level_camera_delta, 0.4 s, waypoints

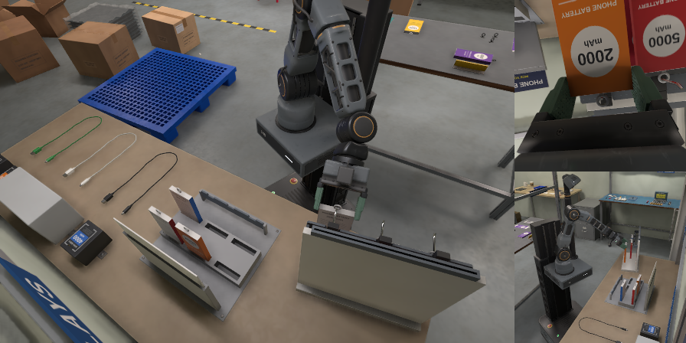R 139 554 340, -28 57 -77, 94 0 -35, 78. Base. Camera 786, -6 77 64, 100 7 0

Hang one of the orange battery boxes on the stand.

R494506484500500500499
